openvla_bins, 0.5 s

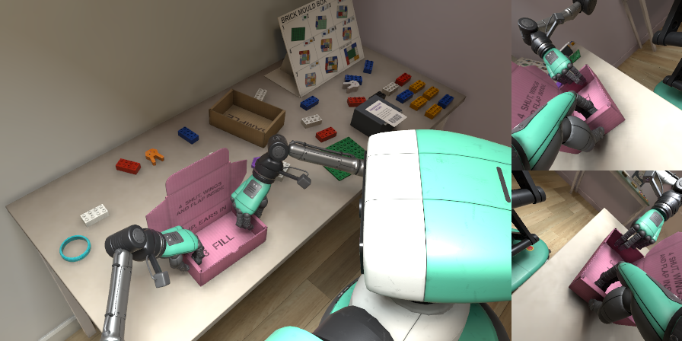R -9 136 1124, -1 65 76, -69 55 -47, 3, tips 15 37 123, 21 56 124, 7 54 124, -10 43 55, -22 42 51. L -158 225 1023, 2 65 76, -79 48 -38, 3, tips 15 -39 122, 22 -58 124, 5 -57 124, -10 -43 56, -22 -42 51. Base. Camera 945, 5 -69 -73

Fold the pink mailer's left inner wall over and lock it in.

128 128 128 128 128 128 0 128 128 128 128 128 128 128 128 128 128 128 128 128 128 128 128 136 138 111 111 142 0 126 139 135 129 122 131 128 123 131 128 128 128 128 128 128 128 128 128
